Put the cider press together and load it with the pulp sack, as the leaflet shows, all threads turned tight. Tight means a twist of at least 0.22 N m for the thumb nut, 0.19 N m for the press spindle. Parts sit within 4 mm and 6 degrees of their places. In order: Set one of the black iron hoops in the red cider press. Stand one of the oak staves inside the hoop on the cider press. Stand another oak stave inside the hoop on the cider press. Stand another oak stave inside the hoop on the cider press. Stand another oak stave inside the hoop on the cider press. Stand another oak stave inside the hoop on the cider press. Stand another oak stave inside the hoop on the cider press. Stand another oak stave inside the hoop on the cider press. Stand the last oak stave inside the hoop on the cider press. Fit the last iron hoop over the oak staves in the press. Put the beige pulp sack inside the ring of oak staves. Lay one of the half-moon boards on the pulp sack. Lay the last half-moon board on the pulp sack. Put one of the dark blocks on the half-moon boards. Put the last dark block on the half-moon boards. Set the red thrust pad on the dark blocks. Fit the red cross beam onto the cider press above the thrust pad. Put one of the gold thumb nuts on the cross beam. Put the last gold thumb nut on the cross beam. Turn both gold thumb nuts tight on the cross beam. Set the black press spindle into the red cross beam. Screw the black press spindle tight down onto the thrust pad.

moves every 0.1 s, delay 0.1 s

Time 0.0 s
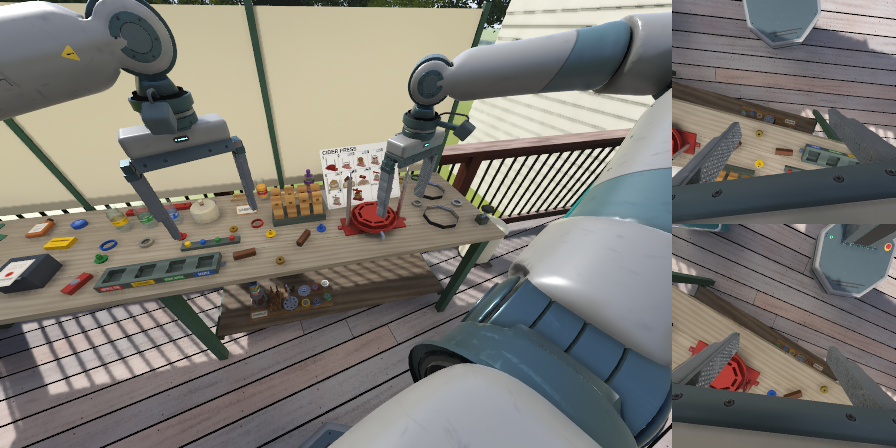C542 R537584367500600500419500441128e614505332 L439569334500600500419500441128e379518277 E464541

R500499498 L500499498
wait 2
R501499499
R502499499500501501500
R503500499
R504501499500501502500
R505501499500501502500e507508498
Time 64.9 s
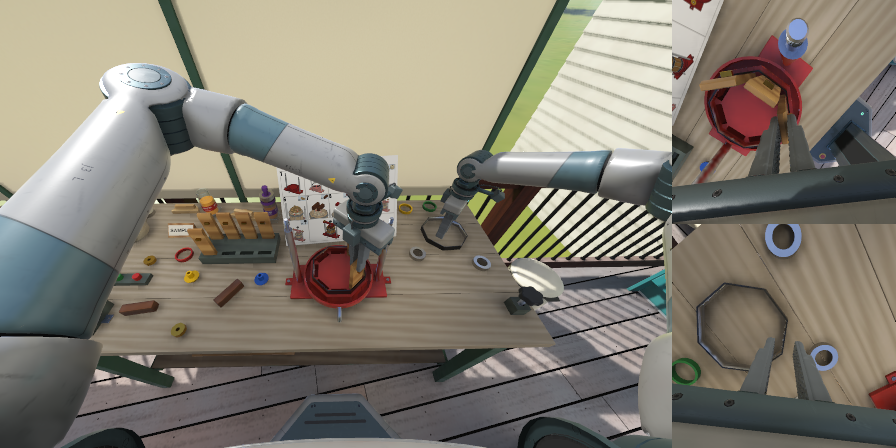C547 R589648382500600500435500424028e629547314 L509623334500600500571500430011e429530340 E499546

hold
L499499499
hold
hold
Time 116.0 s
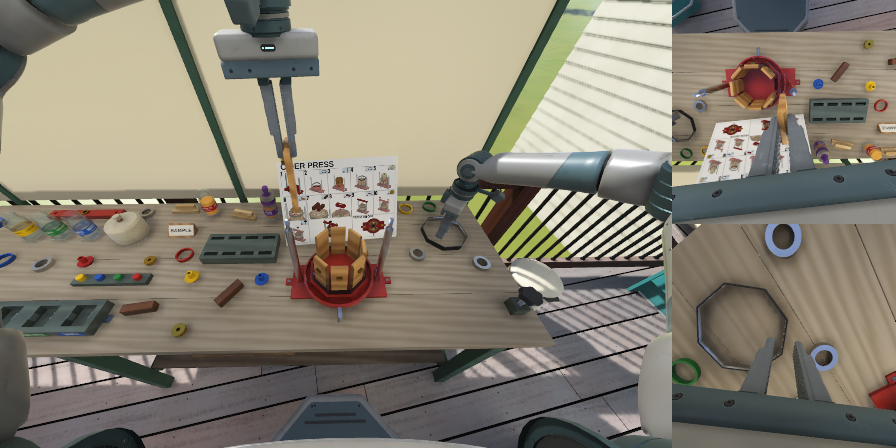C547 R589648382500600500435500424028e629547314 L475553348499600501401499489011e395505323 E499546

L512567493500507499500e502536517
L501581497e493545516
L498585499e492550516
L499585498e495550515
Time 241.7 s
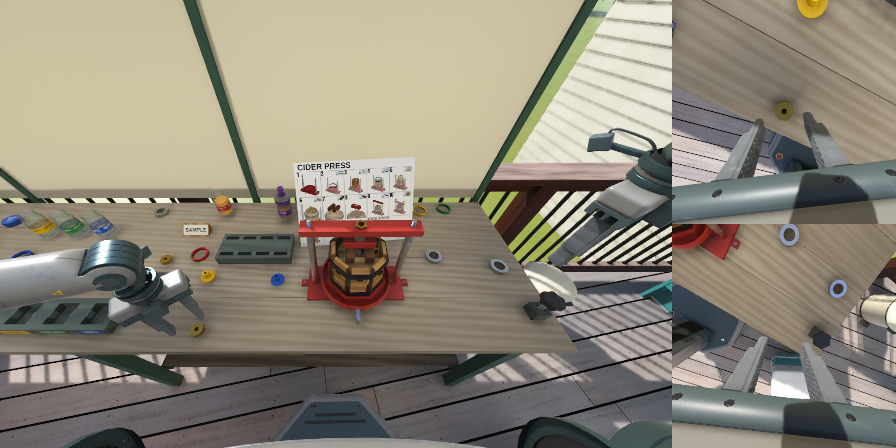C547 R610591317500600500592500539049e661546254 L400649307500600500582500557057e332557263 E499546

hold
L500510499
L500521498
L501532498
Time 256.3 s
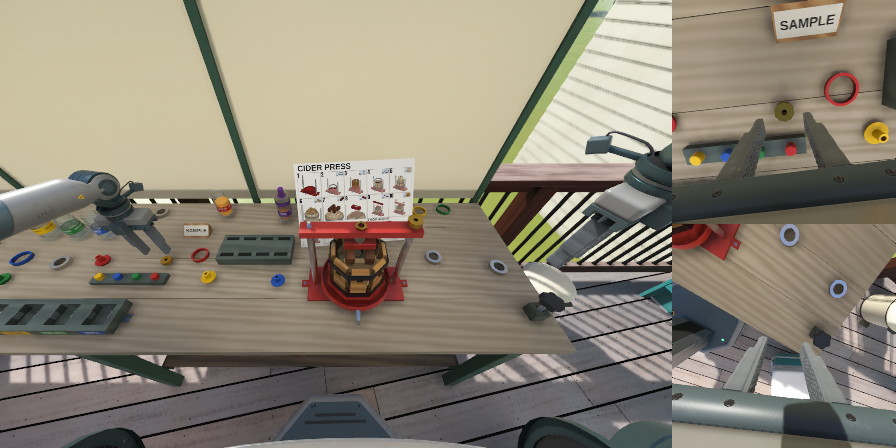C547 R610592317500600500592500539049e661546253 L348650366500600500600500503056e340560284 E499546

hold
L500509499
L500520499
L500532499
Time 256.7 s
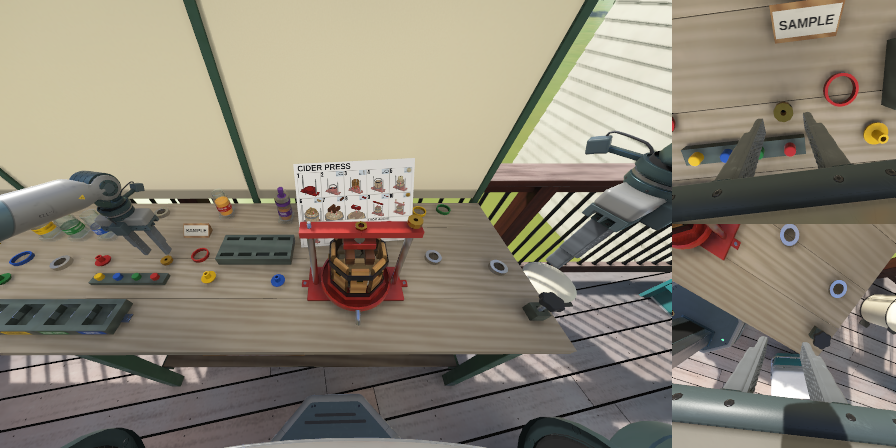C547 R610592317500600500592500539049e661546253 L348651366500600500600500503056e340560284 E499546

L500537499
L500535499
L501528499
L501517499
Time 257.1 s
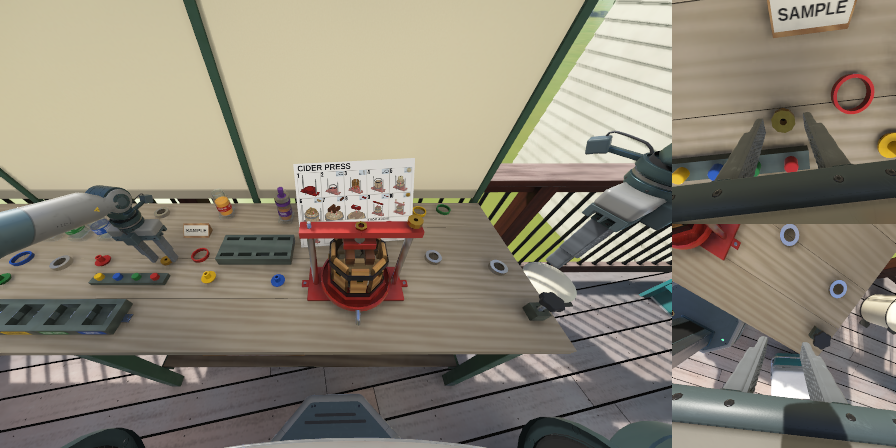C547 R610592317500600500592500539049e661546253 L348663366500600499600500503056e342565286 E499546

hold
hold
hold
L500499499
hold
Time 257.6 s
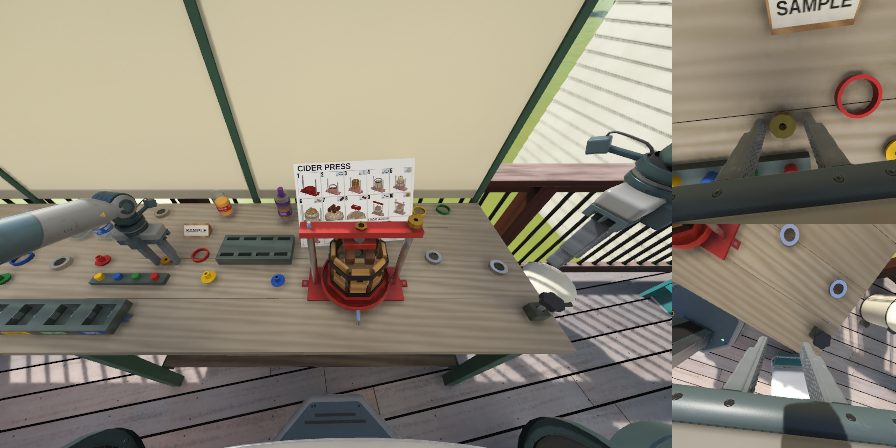C547 R610592317500600500592500539049e661546253 L348666366500600500600500503056e342567287 E499546

L500499499500500500460
L500499499500500500460
L500499499500500500460
L500499499500500500490
L500494499500500500490
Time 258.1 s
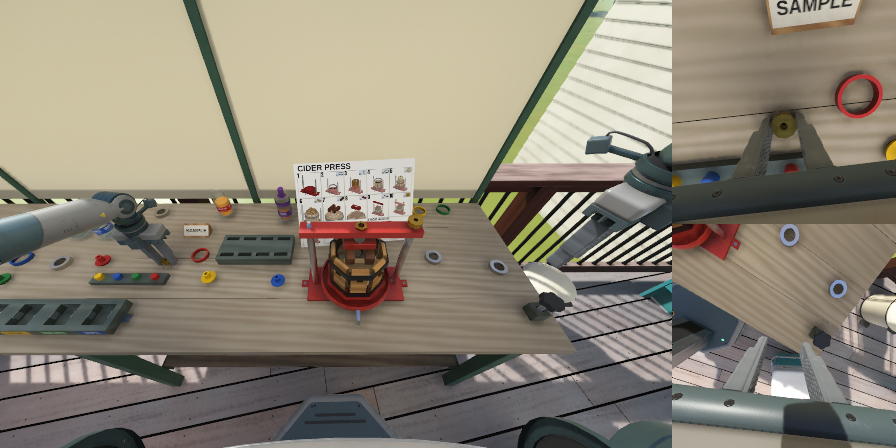C547 R610592317500600500592500539049e661546253 L348666366500600500600500503035e342567287 E499546

L500484499500500500490
L502466499
L507446498500499500500
L517433496500497500500
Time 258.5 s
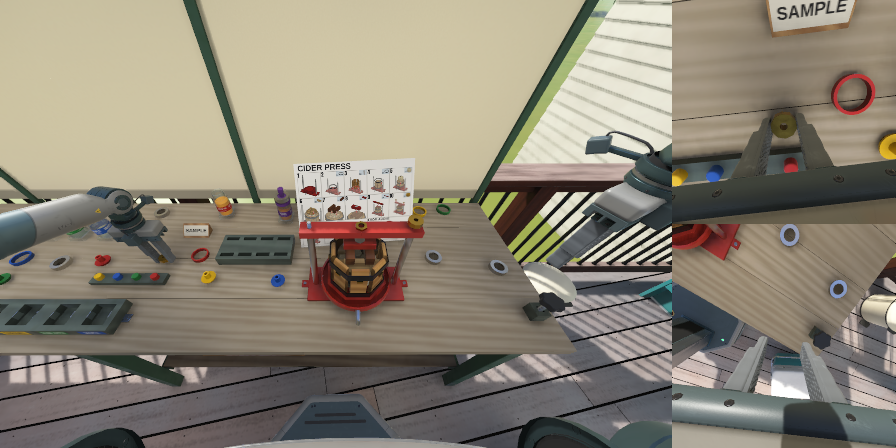C547 R610592317500600500592500539049e661546253 L348662366500600500600500503035e342565286 E499546

L532428494500495500500
L547434491500493500500e496476496
L561445490500491499500e500480503
L570455488499490499500e503482509
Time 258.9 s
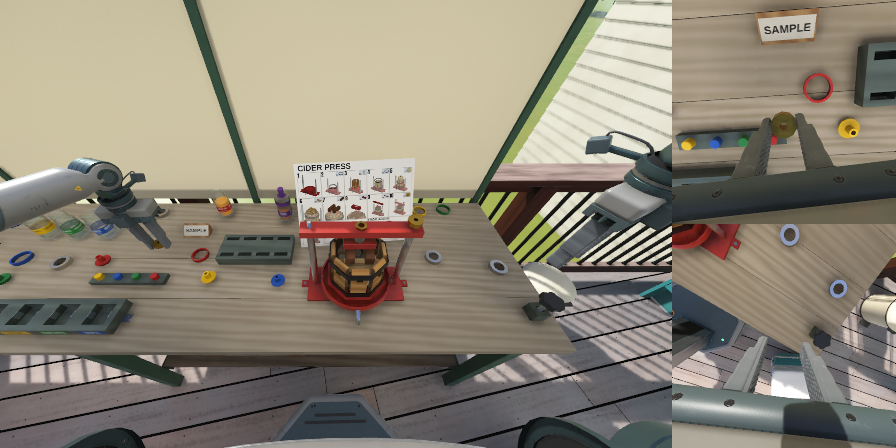C547 R610592317500600500592500539049e661546253 L359638364500600501600500509035e339557282 E499546

L575461487499489499500
L578464487499488499500
L579465486499488499500
L579466486500488499500
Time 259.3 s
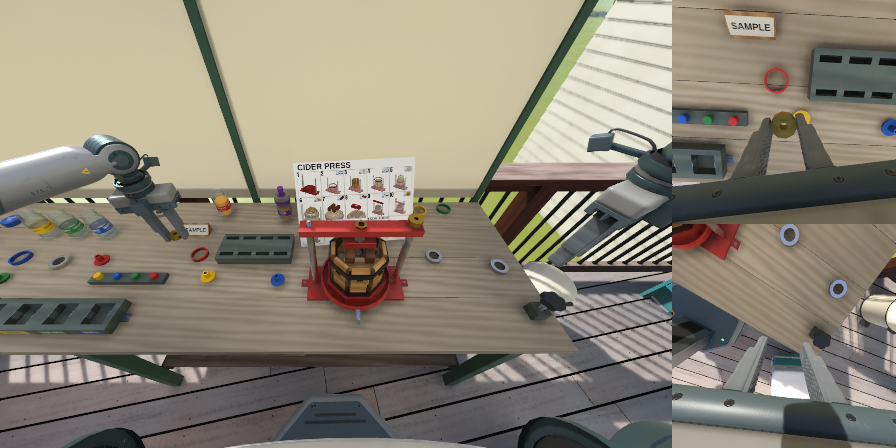C547 R610591317500600500592500539049e661546253 L382625360500600500598500521035e340551285 E499546

L579466486500488499500
L579466486500488500500e524485537
L579466487499488500500e529480541
L579466486499488499500
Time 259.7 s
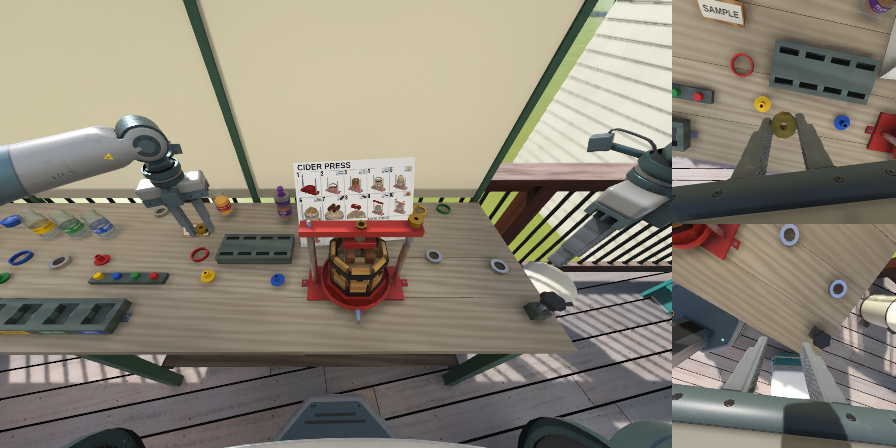C547 R610591317500600500592500539049e661546253 L404616357500600501595500532035e346548294 E499546

L578466486499488499500
L577466486499488499500
L577466486500488499500
L577466486500488500500e550474543
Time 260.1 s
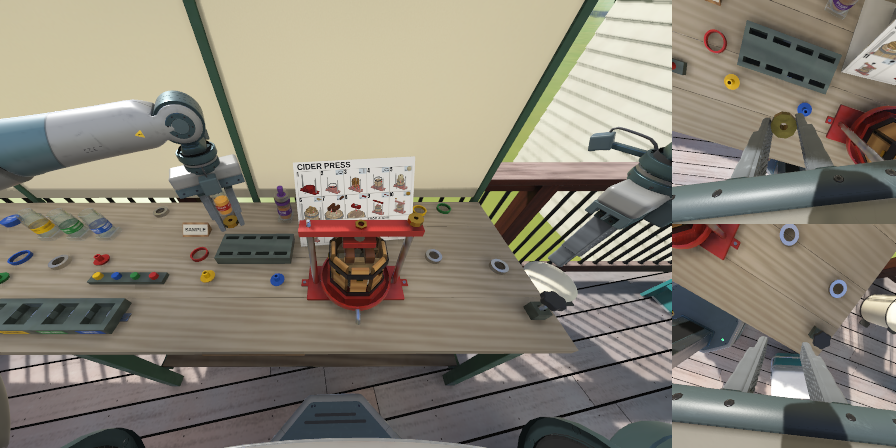C547 R610591317500600500592500539049e661546253 L432603352500600500589500546035e357540308 E499546

L577466486500488500500e555470541
L577465486500488500500
L577466486500488499500
L573471487500489499500
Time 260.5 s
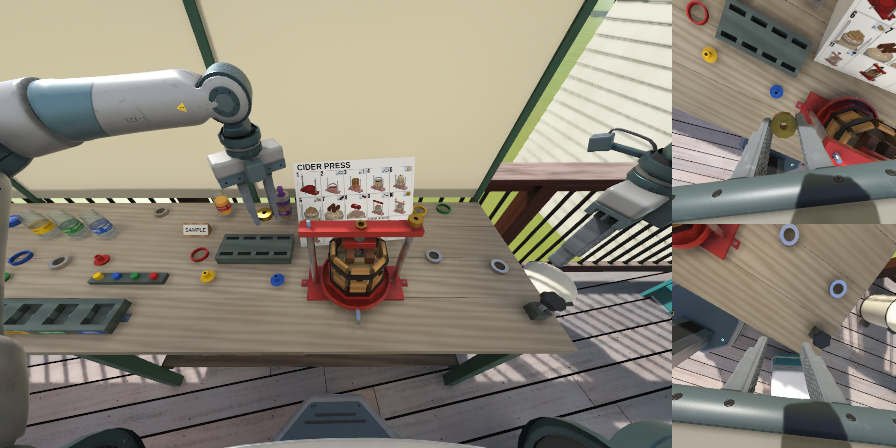C547 R610591317500600500592500539049e661546253 L457593348499600500582500558035e374531321 E499546

L567479488500490499500
L551491490500492499500
L531503494
L513509496
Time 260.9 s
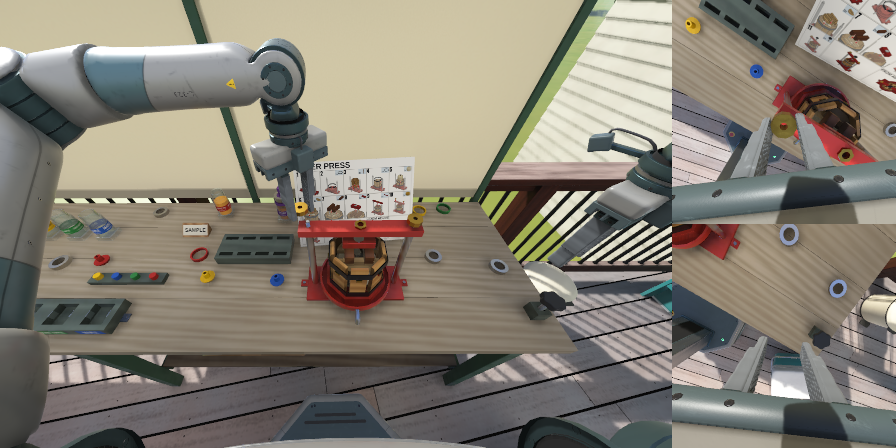C547 R609591317500600500592500539049e661546253 L476587345500600500576500565035e392524330 E499546

hold
L499504499
hold
hold
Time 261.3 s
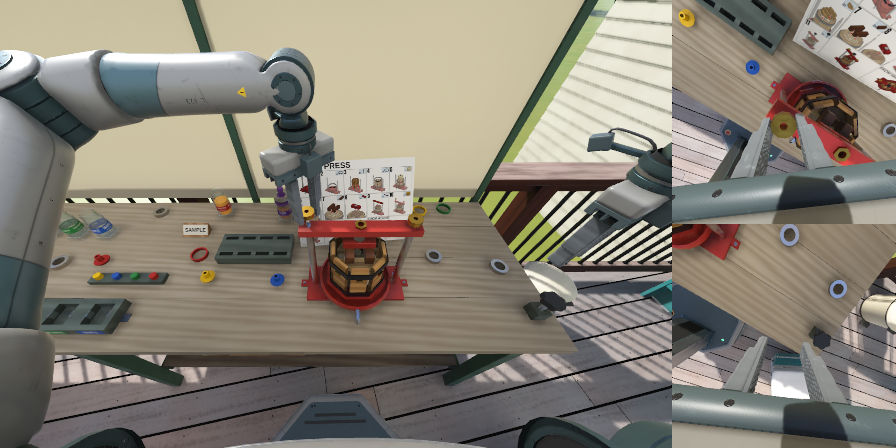C547 R609591317500600500592500539049e661546253 L480589344500600500574500567035e396525332 E499546

hold
hold
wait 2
L497499498
hold
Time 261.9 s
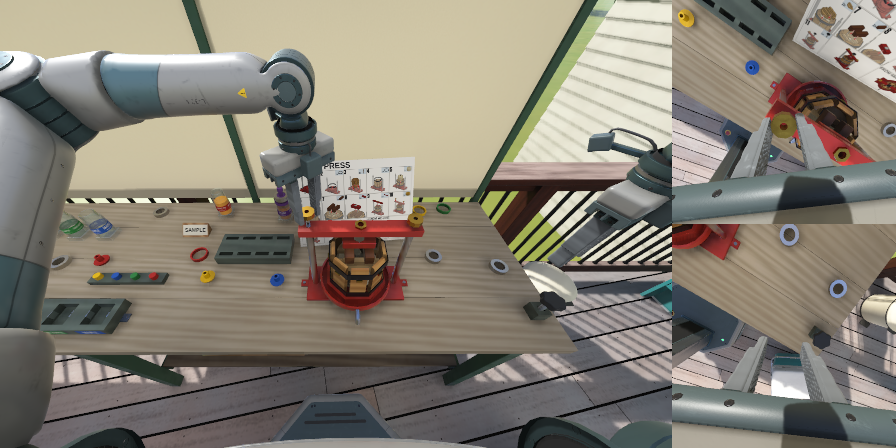C547 R609591317500600500592500539049e661546253 L480589344500600500574500567035e395525332 E499546

hold
hold
L499499499
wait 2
L500501498
L500504498
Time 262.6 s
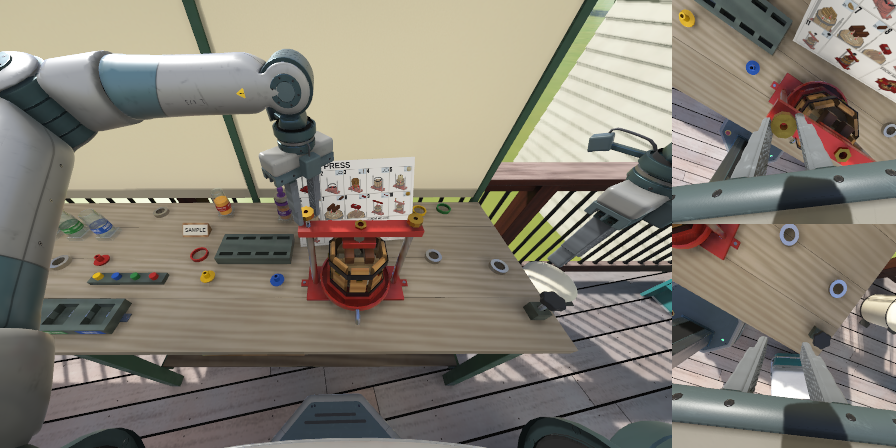C547 R609591317500600500592500539049e661546253 L479589344500600500574500567035e395525332 E499546

L500506498499500500500
L499507498
L499506498
L499505498
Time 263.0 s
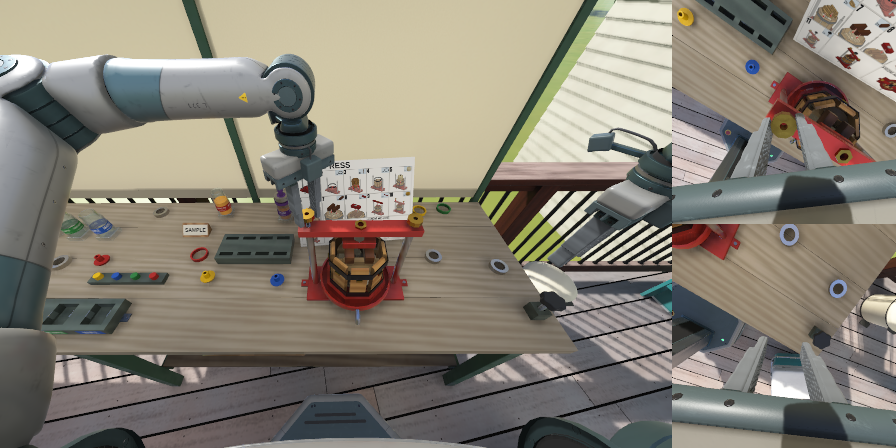C547 R609591317500600500592500539049e661546253 L480591344500600500574500567035e395526332 E499546

hold
L499501498
L500500499
hold
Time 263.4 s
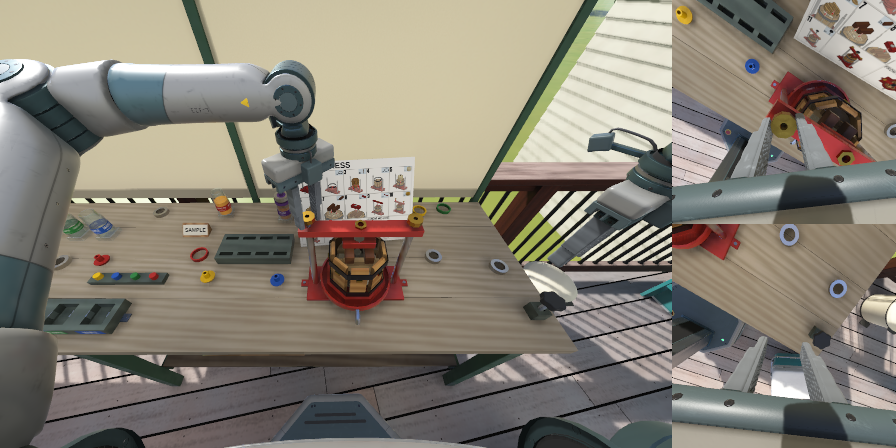C547 R609591317500600500592500539049e661546253 L480593344500600499574500567035e395527332 E499546

L499500500
hold
L498500500
L497499499
L498499498
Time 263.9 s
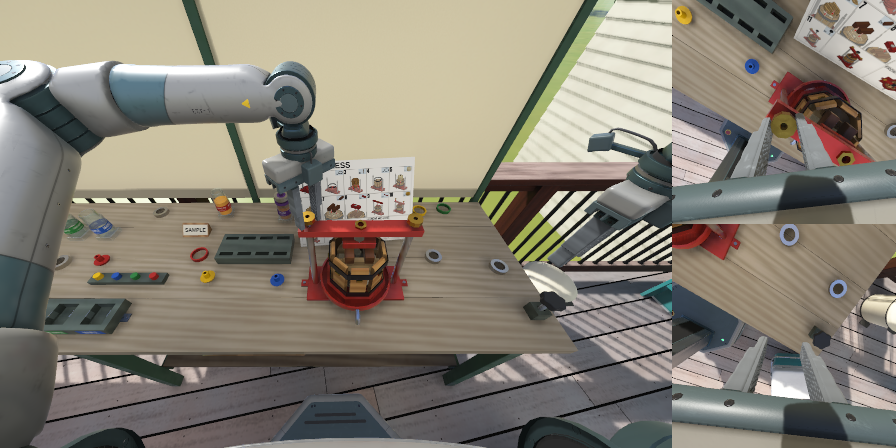C547 R609591317500600500592500539049e661546253 L480593344500600499574500567035e395528332 E499546

hold
L499499498
L500499498
L500500498
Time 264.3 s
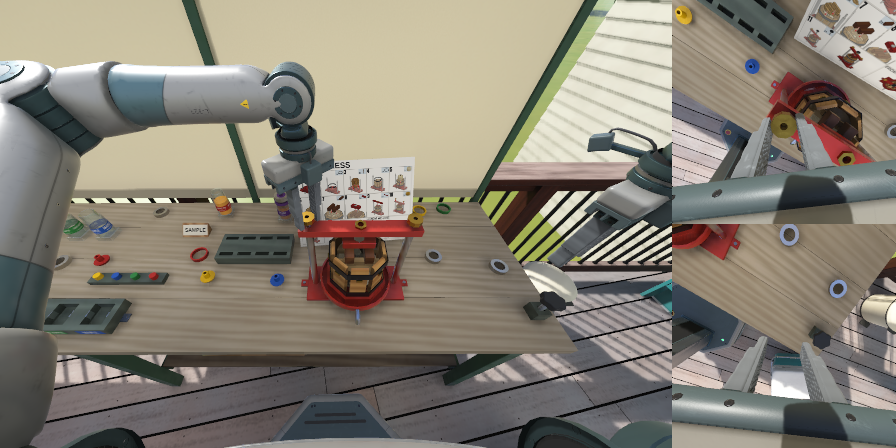C547 R609591317500600500592500539049e661546253 L479593344500600499574500567035e395528332 E499546

L500502499
L499504499
L498505500
L498504499
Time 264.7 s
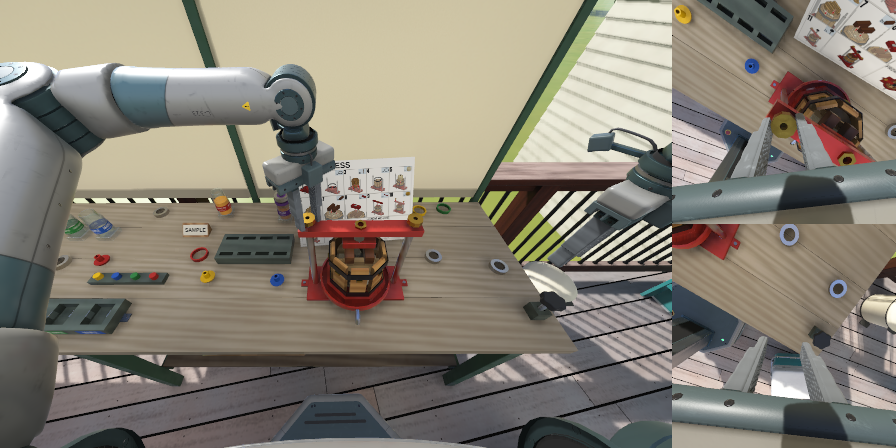C547 R609591317500600500592500539049e661546253 L480594344500600499574500567035e395528332 E499546

hold
L499501499
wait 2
R491498502500499500500
R482496506500496500500
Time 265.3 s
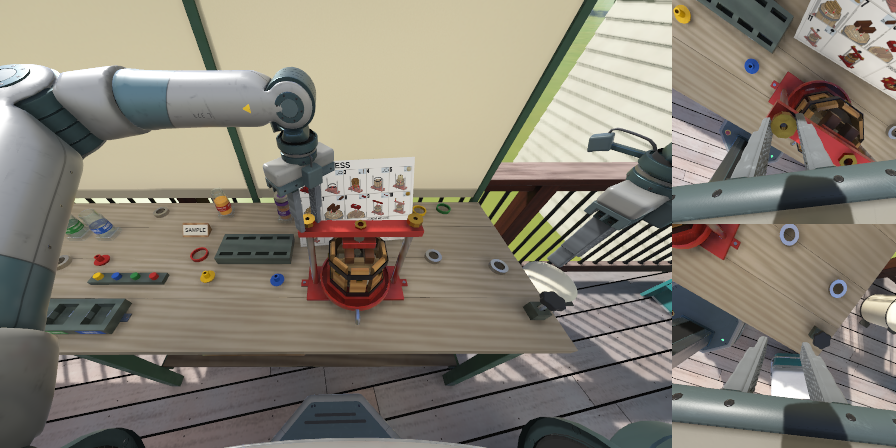C547 R609591317500600500592500539049e661546253 L480595344500600499574500567035e395529333 E499546

R464494513500493500500e491480535
R449491519500489500500e486475550
R436489523500487500500e479468562
R430489525500485500500e472468569
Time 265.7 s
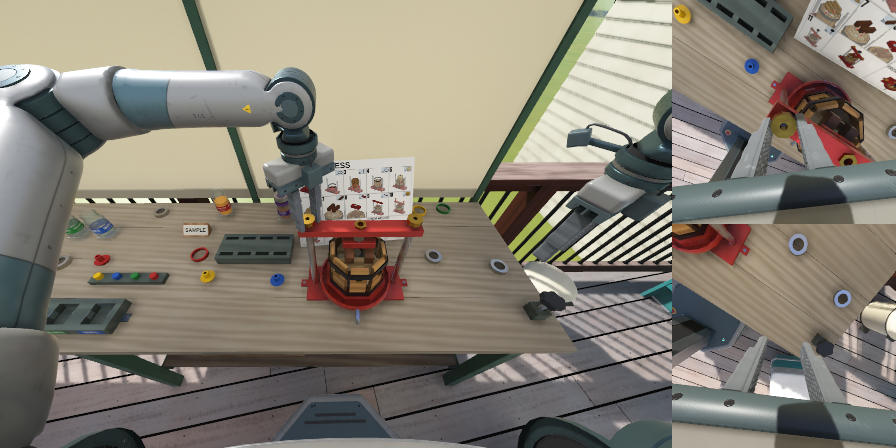C547 R601590321500600500589500545049e658541262 L480595344500600499574500567035e395529333 E499546

R427489526500484500500e466468571
R427488527500484501500e460470570
R427488527500484501500e455472568
R426488527500484501500e452475565
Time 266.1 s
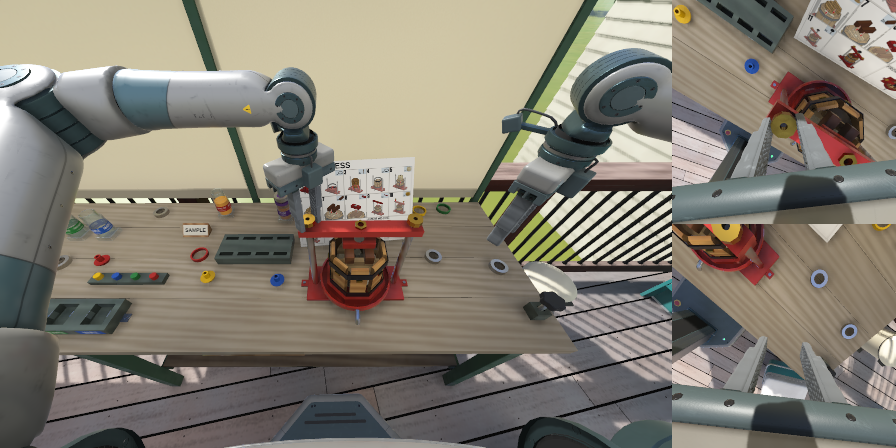C547 R581587328501600500582499558049e649531285 L480595344500600499574500567035e395529333 E499546

R426489526500484501500e446477563
R428490526501485501500
R437497522501487501500
R448504518501489501500
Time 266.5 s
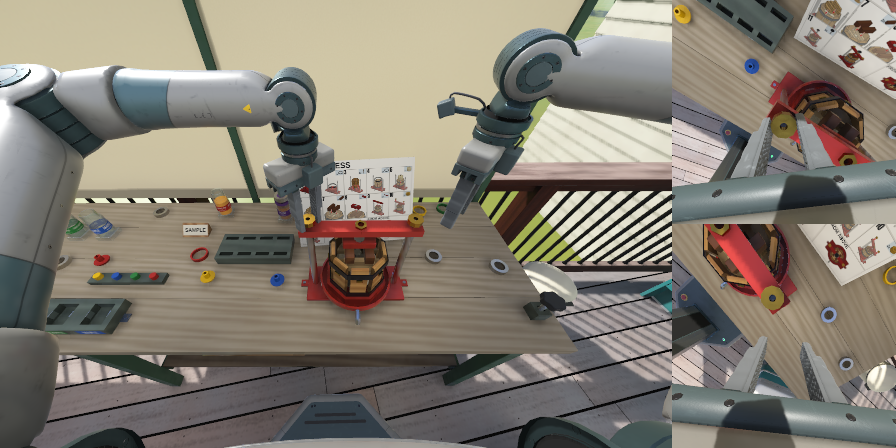C547 R556583339500600499569500573049e633522305 L480595344500600499574500567035e396528332 E499546

R467511511
R482514506
R493511502
hold
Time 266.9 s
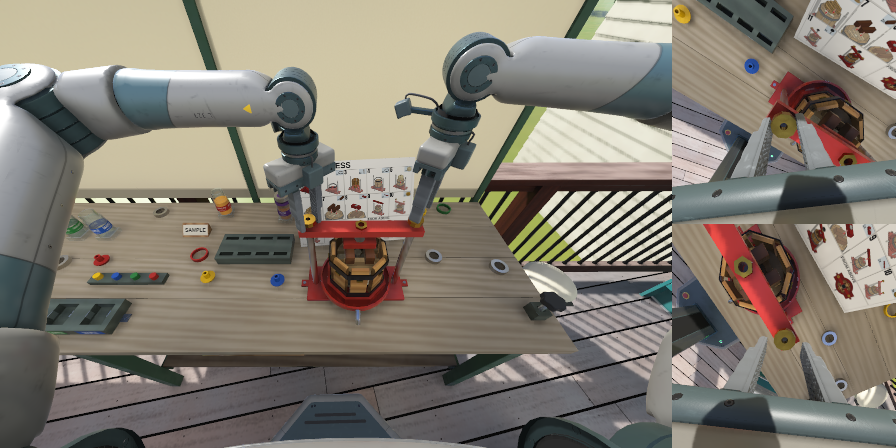C547 R543585343500600500562500579049e622522315 L480595344500600499574500567035e396528332 E499546

hold
hold
hold
R500506499500499500497
R500513499500499500495e499505502
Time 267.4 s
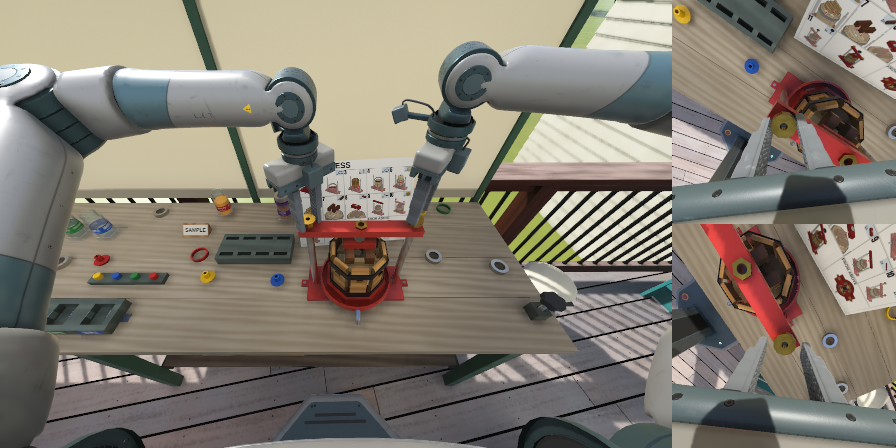C547 R542587344500600500561500579049e622523316 L480595344500600499574500567035e396528332 E499546

R500518499
R500517499
R500512498
hold
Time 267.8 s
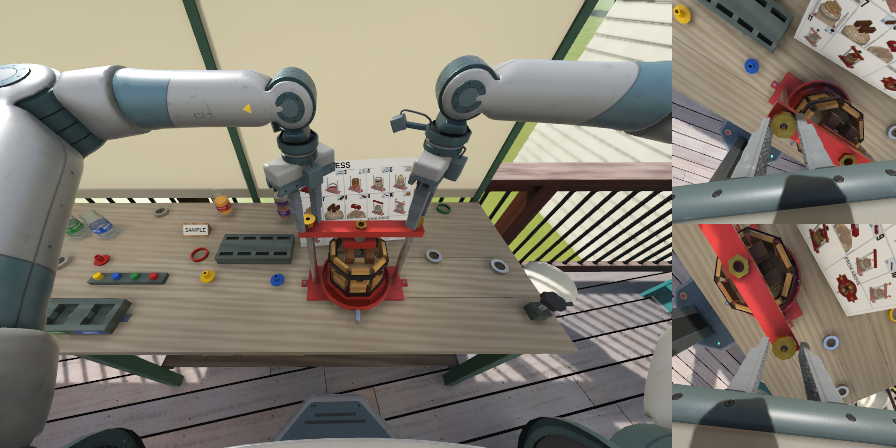C547 R542592344500600500561500579044e622525316 L480595344500600499574500567035e396528332 E499546

hold
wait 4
R498499499
hold
hold
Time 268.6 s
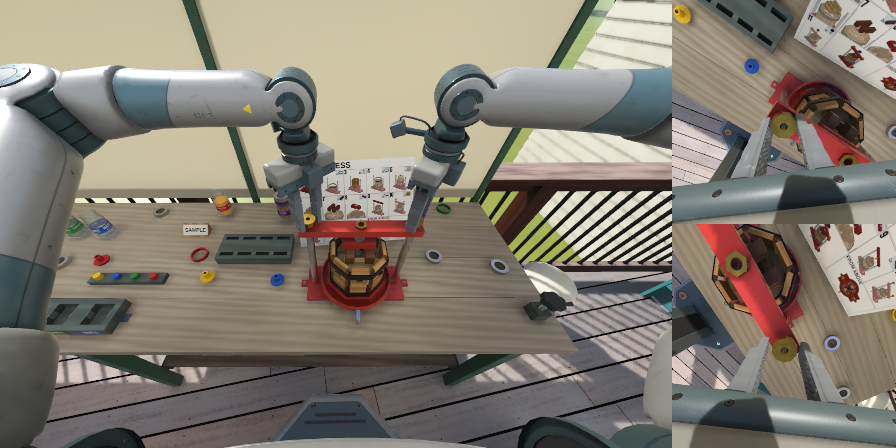C547 R542594344500600500561500579044e623526316 L480595344500600499574500567035e396528332 E499546

R499500500500524499481 L498501500501522500500
R499500500500547499500e497493500 L498501500501543500500e500507502
R499500499500567500500 L498501500501561500500
R498500498500573500500e497488498 L498501500501568500500
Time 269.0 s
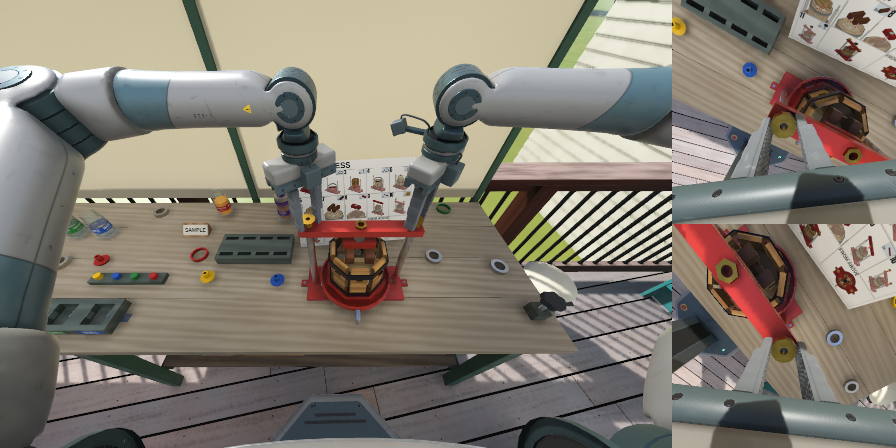C547 R542594344500600500569500572035e622525316 L480595344500600499581500559035e396529333 E499546

R498500498500576500500 L499501500501570499500
R498500498500576500500e497487498 L499501501500570499500
R498500498500576500500 L499501501500570499500
R498500498500576500500e496486498 L500501501500571499500
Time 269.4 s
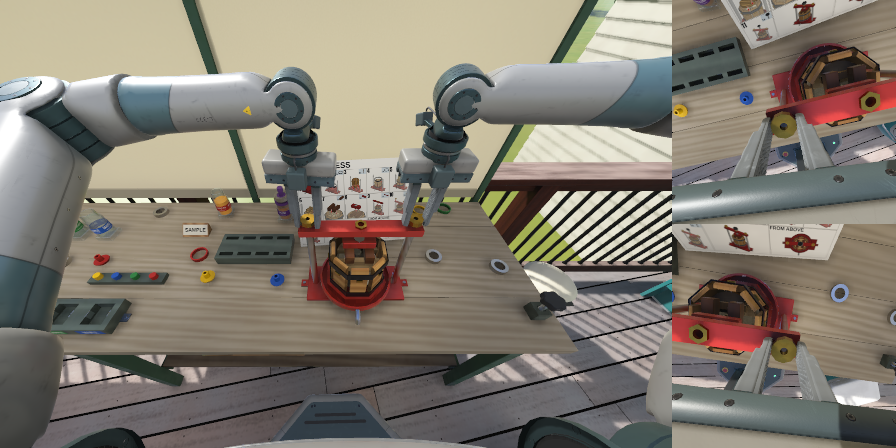C547 R542594344500600500600500500036e622521315 L479595344500600500599500490035e396533333 E499546

R498500498500576500500 L500501500501571499500
R498500498500576500500 L500501500501571499500
R498500498500576500500e495486498 L500501500501571499500
R498500498500576500500 L501501499500571499500
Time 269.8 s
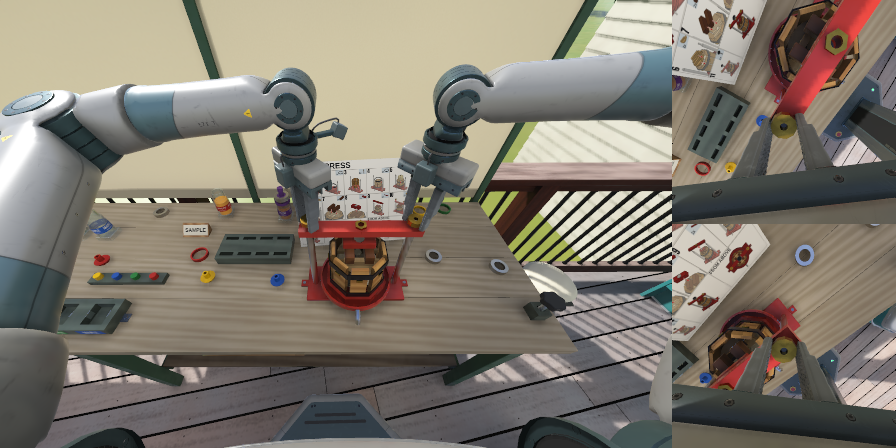C547 R542594344500600500559500419036e621517314 L479595344500600500556500417035e396537334 E499546

R497499499500577500500e494484497 L501500499500571500500e502510503
R497499499500577500500 L501500499500571500500
R497499499500577500500e494484497 L501500499500571499500
R497499499501576500500 L501500498500571499500
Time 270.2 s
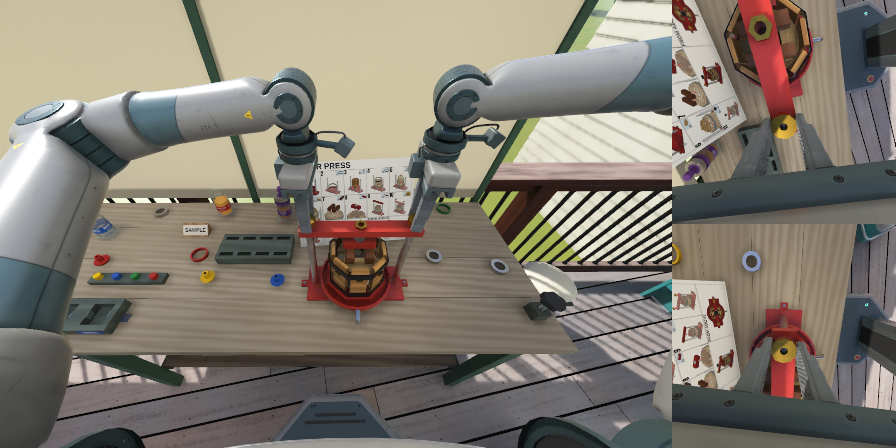C547 R542594344501600500478500402036e620512313 L479595344500600500482500402035e396540335 E499546

R497499499501576500500e493483497 L501500498500571499500
R498499499501576500500 L500500498500571500500e499500500
R498499499501576500500 L500500498500570500500e499493499
R498499499501576500500e491481496 L499500498500570500500
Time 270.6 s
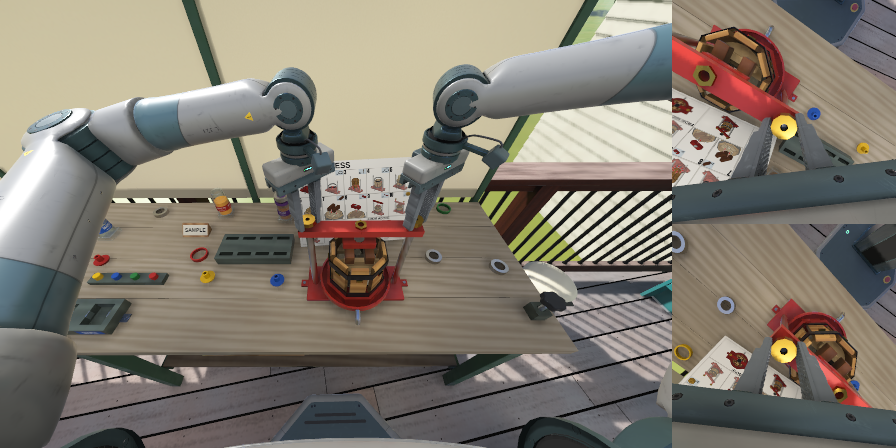C547 R542594344501600500418500443036e618507311 L479595344500600500424500435035e397543335 E499546

R498499499501576500500 L499500499500570500500
R498499499500576500500e488479496 L499500499500570500500
R498499499500576500500 L499500499500570500500
R498499499500577500500 L499500499500570500500e500500500
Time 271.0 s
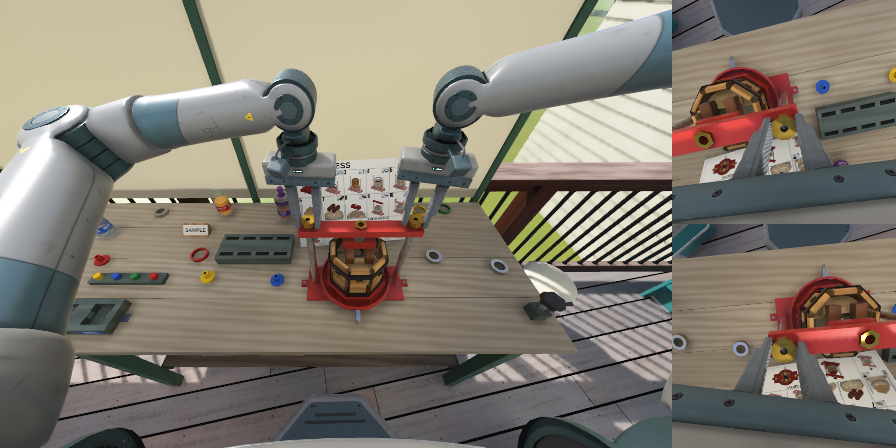C547 R542594344500600500406500534036e615501310 L479595344500600500402500517033e396542335 E499546

R498499499501577500500 L500500499500570500500e499493499
R498499499501569500500 L500500499500563500500
R498499499500529500500e499503503 L500500499500525500500
R498499499500483500510 L500500499500481500511
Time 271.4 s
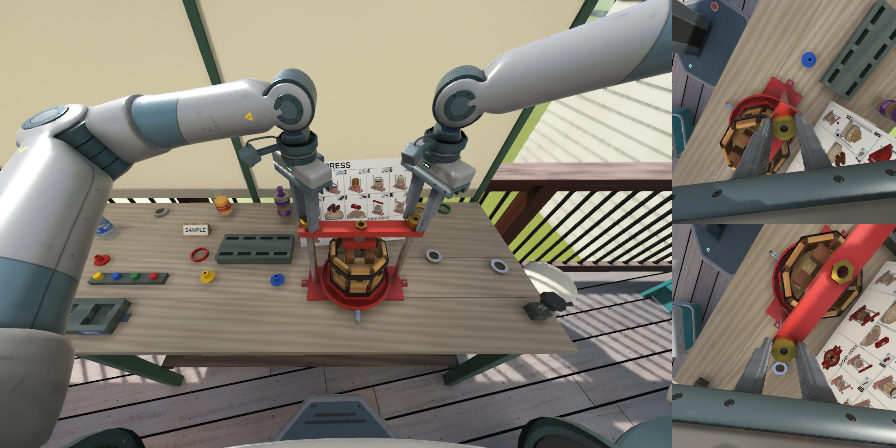C547 R542594344500600500453500589036e612494307 L479595344500600500434500575033e396541335 E499546

R498499499500446500509 L500500499500446500500
R499499499500429500500 L500499499500430500500e498489498
R500499498500424500500 L499498498500424500500
R500499498500423500500e509522507 L499497499500423500500
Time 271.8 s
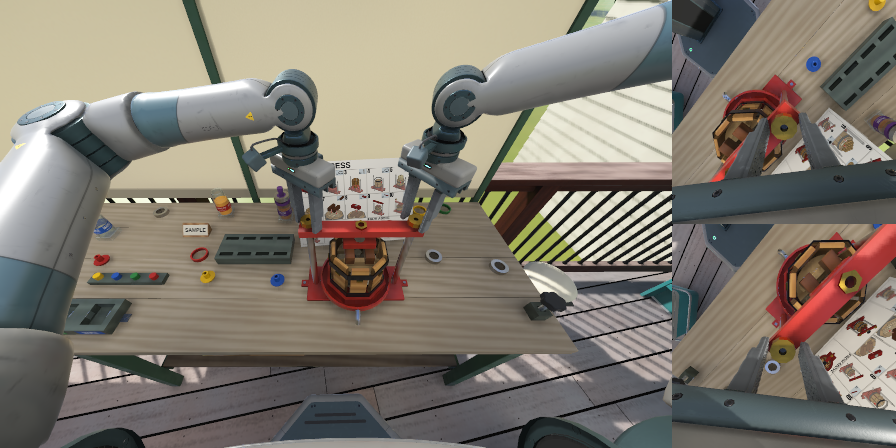C547 R542594344500600500434500575045e615500309 L480596344500600500417500556044e397539334 E499546

R500499498500423500500 L499497499500423500500
R500499499500423500500e505518507 L499498499500423499500
R500500500500423500500 L499498499500423499500
R499500499500423500500 L499498498500422500500e499486497
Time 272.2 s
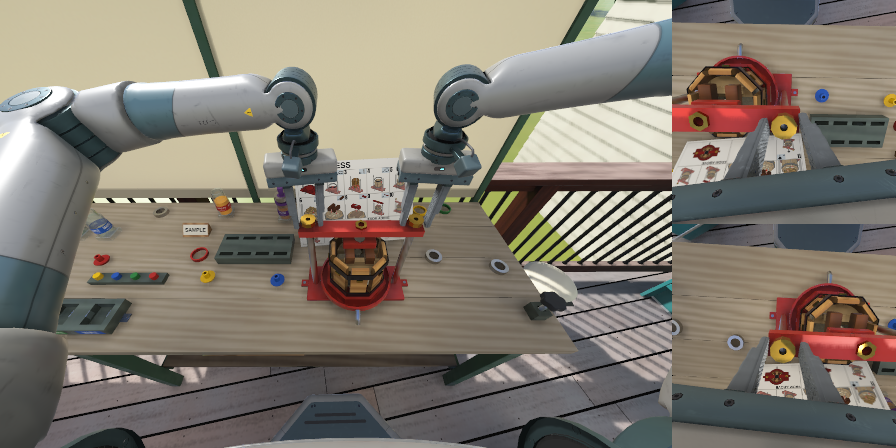C547 R542594344500600500400500499045e618506311 L480595344500600500403500474044e396535334 E499546

R499500499500423500500 L500498499500422500500
R499499499500423499500e502516507 L500498499500422500500
R500499499500423499500 L500499499500423500500
R500499499500422499500e502514505 L499499499500423500500e500486497
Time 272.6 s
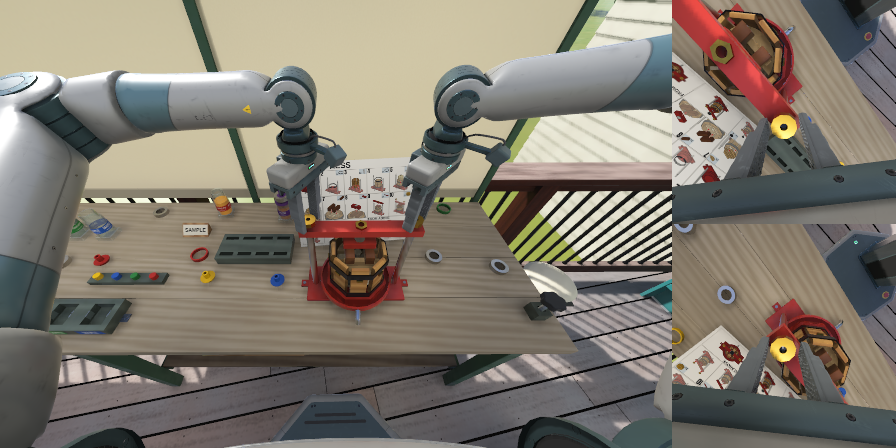C547 R542594344500600500428500431045e620512313 L480595344500600500448500415044e396530333 E499546

R499499498500422500500 L499500498500423500500
R499499499500423500500e502514505 L499499499500423500500
R499499499500423500500 L500499498500423500500
R500499499500423500500e501513505 L500499499500423500500
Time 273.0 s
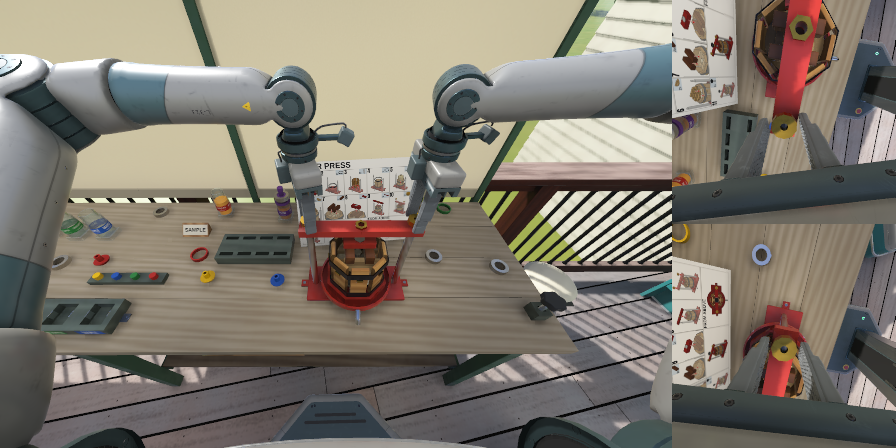C547 R542594344500600500505500400045e621517314 L480594344500600500530500405044e396525332 E499546

R499500499500423500500 L500499499500423500500
R500499499500423500500 L499499499500423500500e502482495
R499500498500423500500 L499499499500423500500
R499499499500422500500e500512504 L499499499500422500500
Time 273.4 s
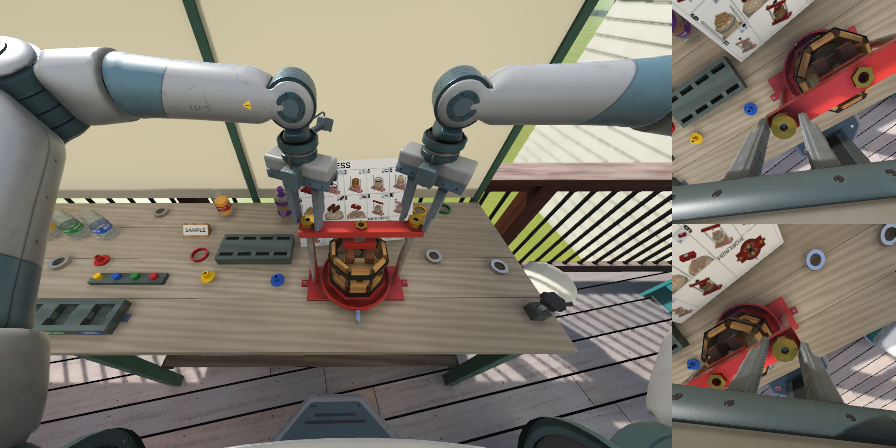C547 R542594344500600500585500447045e622521315 L480595344500600499596500471044e396521330 E499546

R499499498500422500500 L499499498500422500500
R500499499500423500500 L499499499500422500500
R500499499500423500500e500512504 L499499499500423500500e506480494
R500499499500427500500 L500499499500427500500
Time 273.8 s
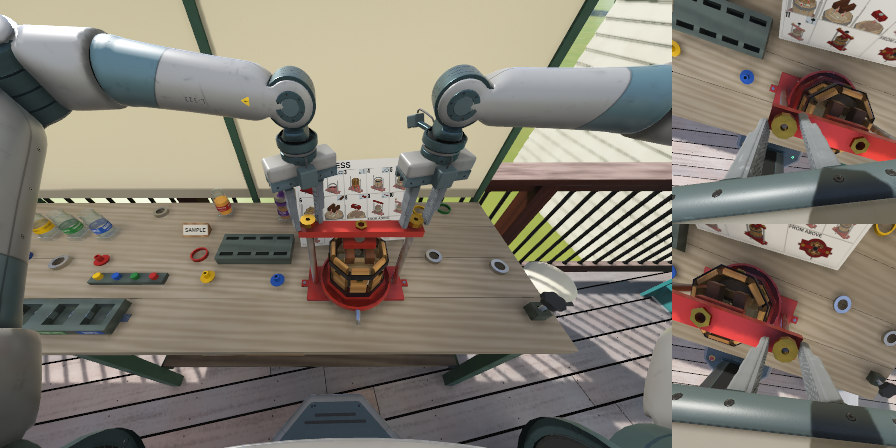C547 R542594344500600500595500530045e622525316 L480595344500600500584500554044e397514328 E499546

R499499499500446500500 L500499499500447500500
L499499498500470500500
L499499498500488500500
hold
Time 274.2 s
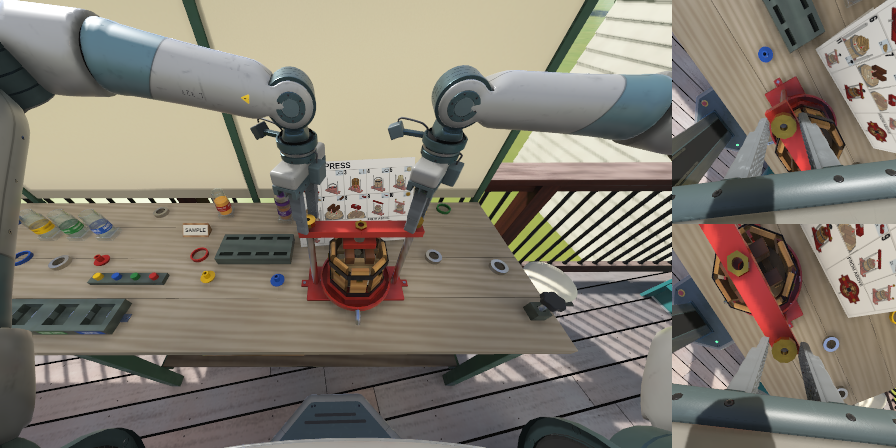C547 R542594344500600500557500582045e622528317 L480595344501600500534500594044e398509326 E499546

L499499499
hold
R500499499500513500481 L500499499500513500481
R500499499500535500500e499494499 L500499499500535500500
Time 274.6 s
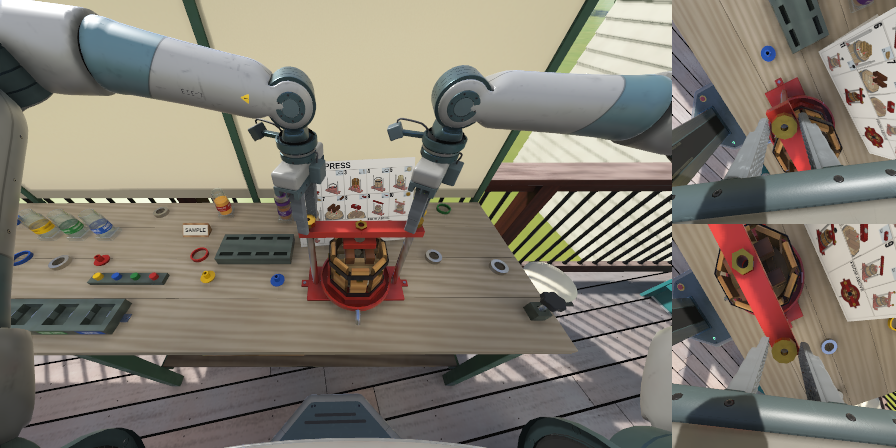C547 R542594344500600500554500584045e622528317 L480595344500600500531500595044e398509326 E499546

R500499499500557500500 L500500499500557500500
R500499498500570500500 L500500499500570500500
R499499498500575500500e498489498 L500500499500575500500
R499499497500577500500 L500500499500576500500
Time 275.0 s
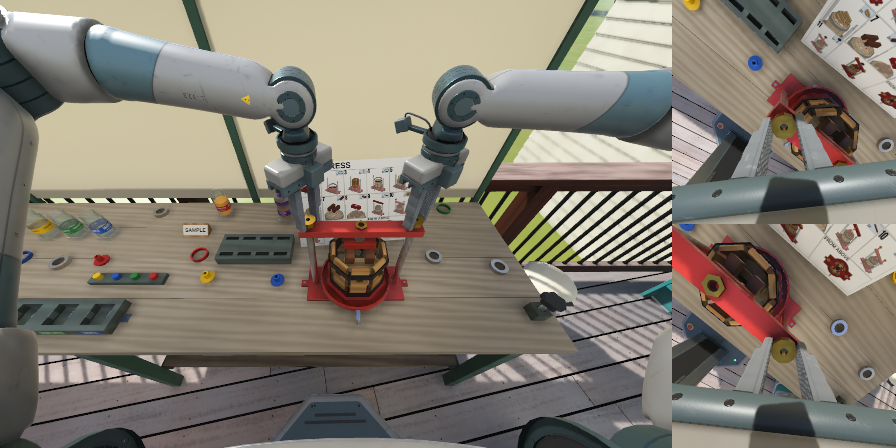C547 R542594344500600500588500548035e622526316 L480595344500600500572500569034e398513328 E499546

R499499497500577500500e497487498 L500500499501576500500e497519506
R499499497500577500500 L500500499500576500500
R498499497500577500500e496487498 L500500499500576499500
R498499498500577500500 L500500499500576499500
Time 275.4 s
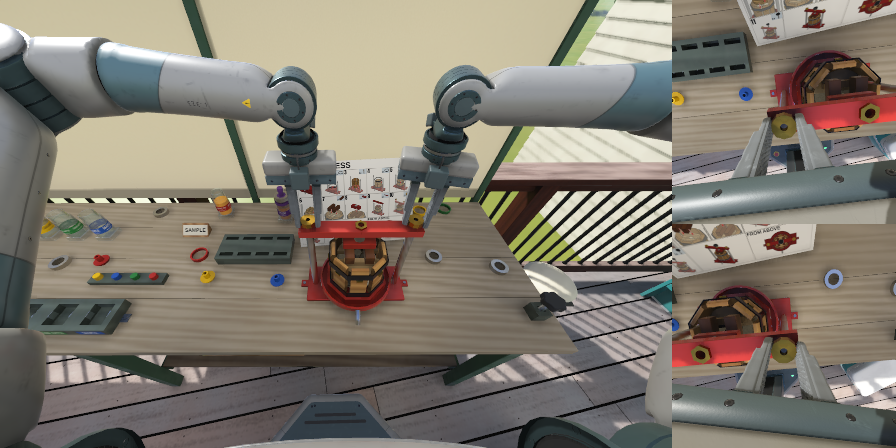C547 R542594344500600500594500466035e622522315 L480595344500600500600500492034e397519330 E499546

R498499498500577500500e495486498 L500500499500576499500e498518505
R499499499500577500500 L500500499500576499500
R499499499500577500500e495485498 L500500498500577499500
R499499499500577500492 L499500498500577499500
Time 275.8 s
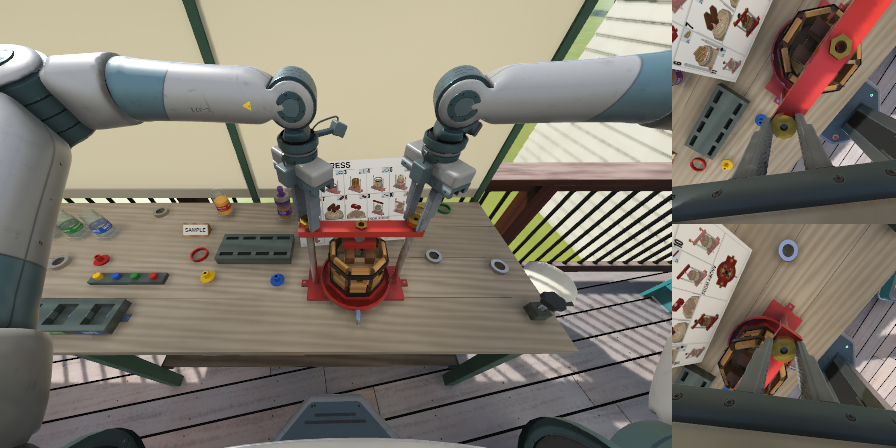C547 R542594344500600500536500407033e621518314 L480595344500600500560500420034e396524331 E499546

R499499499500577500500 L499500499500577500500
R499499499500577500500e495486497 L499500499500576500500
R499499498500577500500 L499500499500576500500e500514503
R499499498500577500500 L499500499500576500500
